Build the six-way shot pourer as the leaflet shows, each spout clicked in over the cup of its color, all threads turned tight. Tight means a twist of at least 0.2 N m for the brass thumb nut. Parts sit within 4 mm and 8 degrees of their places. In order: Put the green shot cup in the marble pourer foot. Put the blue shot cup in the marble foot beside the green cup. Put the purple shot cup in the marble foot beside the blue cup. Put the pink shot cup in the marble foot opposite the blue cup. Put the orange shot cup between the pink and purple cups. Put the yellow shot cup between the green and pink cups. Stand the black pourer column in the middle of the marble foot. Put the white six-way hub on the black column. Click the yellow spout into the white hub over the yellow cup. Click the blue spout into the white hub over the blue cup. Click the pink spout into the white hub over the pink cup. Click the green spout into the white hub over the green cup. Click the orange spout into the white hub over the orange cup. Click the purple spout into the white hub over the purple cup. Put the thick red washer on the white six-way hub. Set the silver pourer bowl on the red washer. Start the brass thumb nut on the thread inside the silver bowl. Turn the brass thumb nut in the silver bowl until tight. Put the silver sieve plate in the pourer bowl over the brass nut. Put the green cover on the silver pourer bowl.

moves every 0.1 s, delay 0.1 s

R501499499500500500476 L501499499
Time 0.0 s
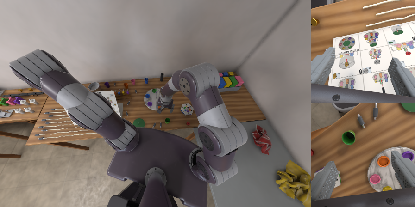C561 R516679329500600500405500530094e531562296 L392670324501600500404501529094e423555300

R504506497500492500500 L510494501500493500500
R508515495500479500500 L525486504500481500500
R512522493500470500500 L538479507501471500500
R513524493501467500500 L545475508501466500500
R512524493501467500500 L546474509501464500500
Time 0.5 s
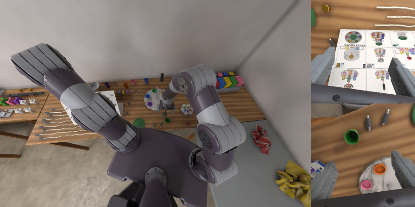C561 R520686327501600499400501499094e531565298 L403664326500600500400500499094e430550299

R511524493501468500500 L544475508500465500500
R511524493501467500500 L540477507500469499500
R511524493500467500500 L534481506500474499500
R509524494500468500500 L523487504501482499500
R508524494501469500500
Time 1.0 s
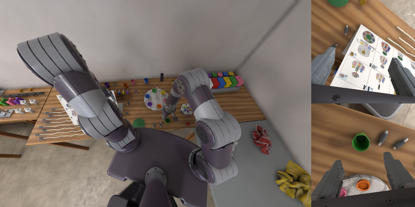C561 R525699324500600500418500442070e532574303 L422653330499600500415499447094e447542294

R506517496501477500500 L503498499500498499500
R503507498
R501501499500497500500
R501499498
hold
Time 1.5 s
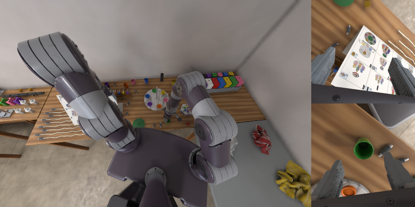C561 R527705323500600500437500422070e532580306 L424652330500600500417500444094e448541293

hold
hold
hold
R501498498 L501498498
hold
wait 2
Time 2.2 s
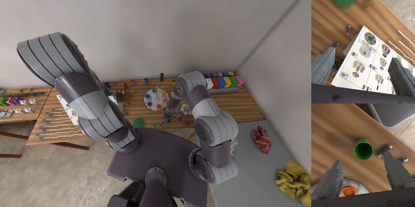C561 R527705322500600500437500423070e532579306 L424652330500600500417500444094e449541292

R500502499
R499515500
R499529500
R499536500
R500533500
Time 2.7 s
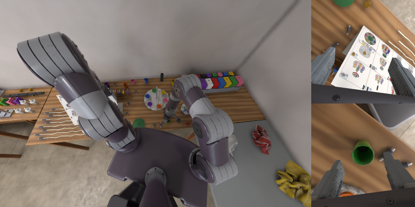C561 R526713323500600500437500423070e531585309 L424652330500600500417500444094e448541292

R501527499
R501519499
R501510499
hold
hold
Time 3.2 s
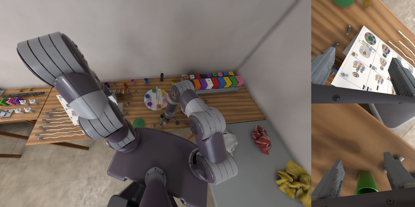C561 R526724323500600500437500423070e530597312 L424652330500600500417500444094e449541292

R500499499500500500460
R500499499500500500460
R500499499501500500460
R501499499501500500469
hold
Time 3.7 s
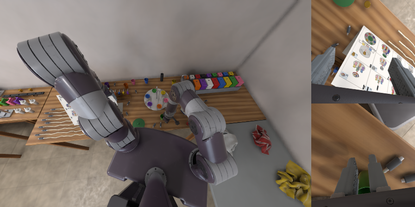C561 R526724323500600501437500423007e530597311 L424652330500600500417500444094e449541292

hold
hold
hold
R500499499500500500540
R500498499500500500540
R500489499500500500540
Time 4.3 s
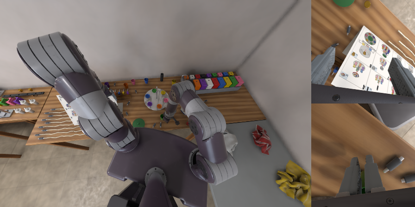C561 R526724323500600500437500423028e530597311 L424652330500600500417500444094e448541292

R501479498500500500530
R501471499
R501468499
R500469499
R500474498
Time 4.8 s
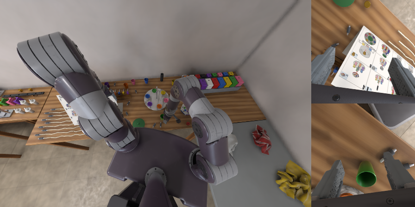C561 R526711323500600501437501423070e531587309 L424652330500600500417500444094e448541292

R500484498
hold
hold
hold
hold
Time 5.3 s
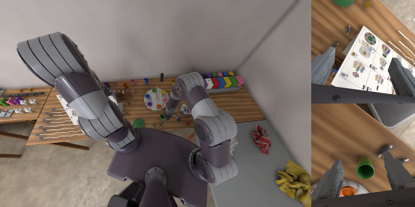C561 R526706323500600500437500423070e531581306 L424652330500600500417500444094e449541292

R489501511
R477503521
R475511523
R479520519
R489528510
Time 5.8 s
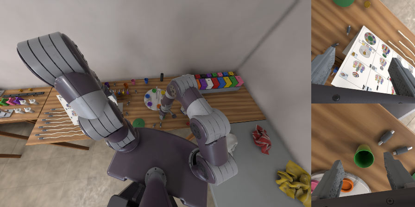C561 R518710331501600500437500423070e527585308 L424652330500600500417500444094e449541292

R497532503
R501529499
R501522498
R501511499
R501504499
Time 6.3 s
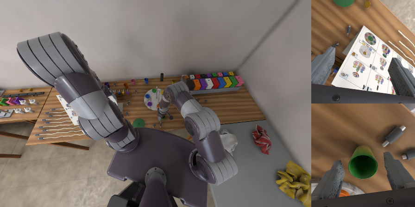C561 R516724332500600500437500423070e524599311 L424652330500600500417500444094e449541292

hold
R501499498500500500460
R501499499500500500460
R501499499500500500460
R500499499500500500460
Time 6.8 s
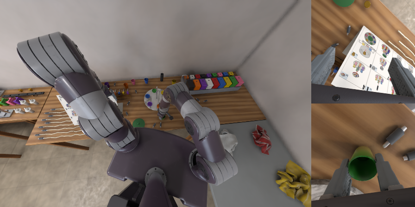C561 R516724333500600500437500423043e524600311 L424652330500600500417500444094e449541292

R500499499500500500490
R500499499500500500490
R501499499500500500490
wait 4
R506485498
R513472498
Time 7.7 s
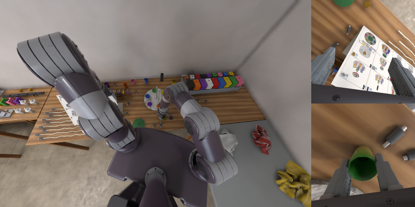C561 R516724333501600500437500423043e524600311 L424652330500600500417500444094e449541292

R525472499500501500500
R534479499500502500500
R535488499500503500500
R530494499
R518498499
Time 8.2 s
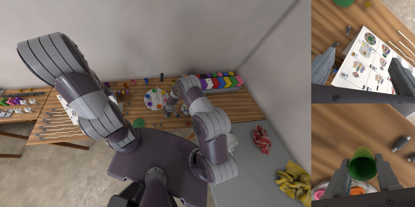C561 R528713332500600500435500424043e534589311 L424652330500600500417500444094e448541292

hold
R501499499
R500499499500501500500
hold
hold
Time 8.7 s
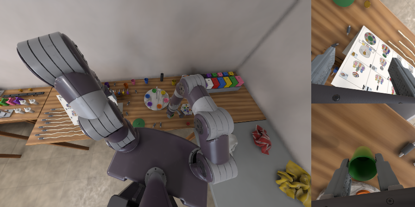C561 R533713332500600500434500425043e537588312 L424652330500600500417500444094e449541292

hold
B504505505
B512513515
B521522525
B528531534
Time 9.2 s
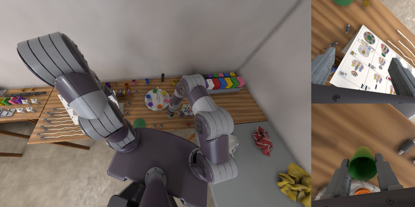C561 R532712333500600500434500425043e536588314 L423651330499600500417500444094e447541294

R498501504 B534539542
B539545549
B542548554
B543550555
B543550555
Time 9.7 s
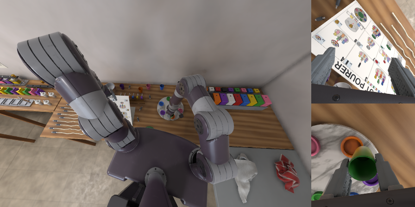C561 R533713332500600500434500425043e537588312 L423652330500600500417500444094e448541292

B541548552
B538543548
B533537541
B526529533
B518521523
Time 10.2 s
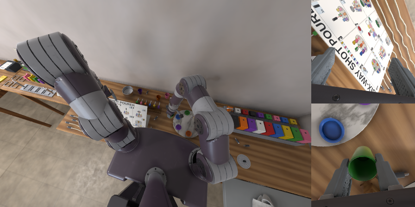C561 R533713331501600500434500425043e538588310 L424652329500600500417500444094e449541290

B510511512
hold
hold
hold
hold
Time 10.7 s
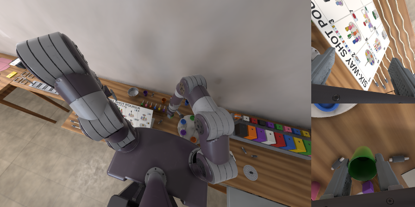C561 R533713332500600500434500425043e538588312 L424652329500600500417500444094e449540291

hold
hold
hold
hold
hold
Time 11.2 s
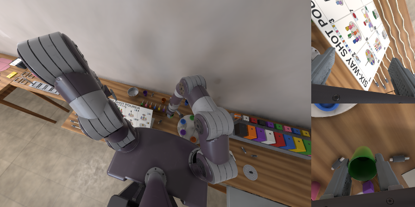C561 R533713332500600500434500425043e538588311 L424652330500600500417500444094e449541292

hold
R519495499500501500500
R538492499500502500500
R552489499500503500500
R557488499500503500500
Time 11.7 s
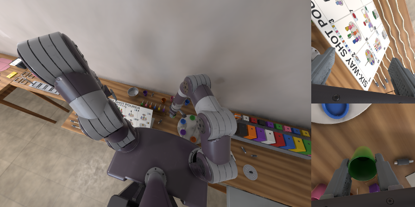C561 R541711332500600500433500426043e544587312 L424652330500600500417500444094e449541292

R559488498500504499500
R558488498500504499500
R556488498500503499500
R554488498500503499500
R547490498500503499500
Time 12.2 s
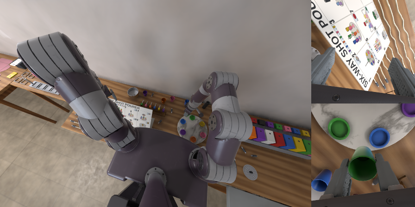C561 R569705332499600500428500430043e565581310 L424652330500600500417500444094e448541292

R539491498
R523494499500501499500
hold
hold
hold
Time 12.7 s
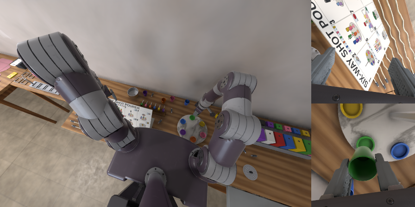C561 R584702332500600500426500433043e575580307 L423652330500600500417500444094e448541292

hold
R498511498
R496522497
R496526497
R498522499
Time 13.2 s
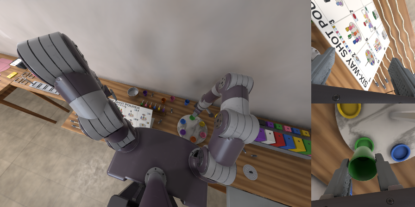C561 R584707331500600500426500433043e575583308 L424652330500600500417500444094e448541293

R499519499
R500516499
R500514499
R500512499500500500520
R500507499
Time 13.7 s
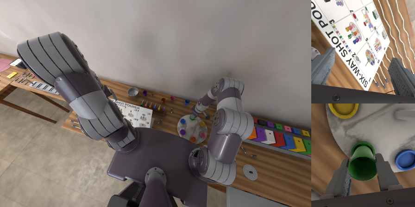C561 R583717331500600500426500433043e576593311 L423652330500600500417500444094e448541292

hold
hold
hold
hold
R500490502
R499481506
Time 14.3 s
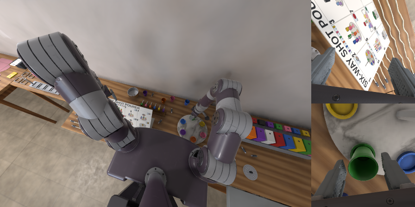C561 R583719331500600500426500433063e576594312 L424652330500600500417500444094e448541292

R498476516500504500500
R496477526500508500508
R494481535500512500500
R494487540500516501500
R494491543500517501500
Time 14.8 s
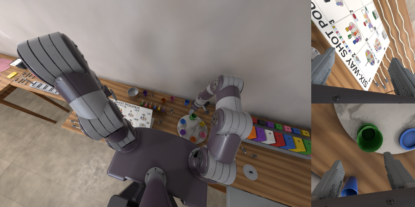C561 R581709342501600500420500440071e573589312 L424652330500600500417500444094e448541293

R494494542500517500500
R493495541501517500500
R493496539501516500500
R494496536501514501500
R496497529501511501500
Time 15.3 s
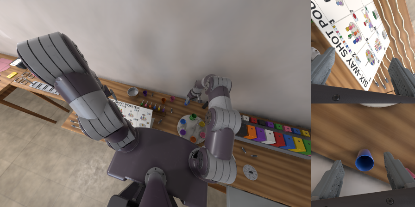C561 R578706364500600499405500468071e568597318 L423652329500600500417500444094e448541292

R498498517501507500500
hold
hold
hold
R500514494
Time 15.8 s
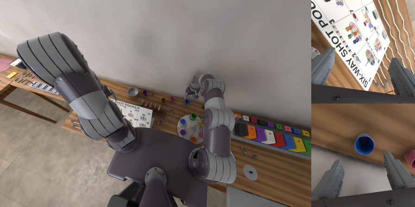C561 R577705372500600500402500479071e567603319 L423652329500600500417500444094e448541292

R499529490
R499535491
R500531496
R500527498
R500520499
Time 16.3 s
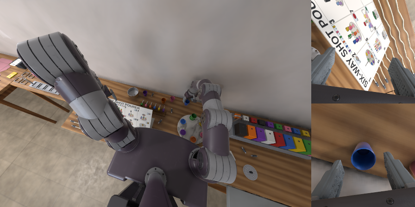C561 R577718369500600499402500479071e567613320 L423652329500600500417500444094e448541292

R500510499
R500503498
hold
R501499499501500500460
R501499499500500500460
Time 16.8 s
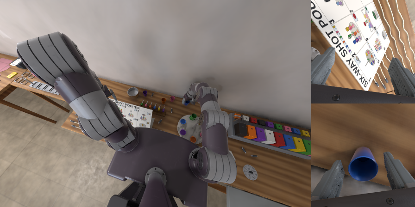C561 R577724369500600500402500479071e567618320 L423652329500600500417500444094e448541292

R500499499500500500460
R500499499500500500490
R500499499500500500490
R501499499500500500490
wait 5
R498485492
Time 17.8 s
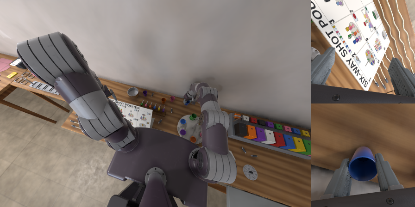C561 R577724369500600500402500479043e567618320 L423652329500600500417500444094e448541292

R495471483
R491466471
R488471460
R486477454
R485481451
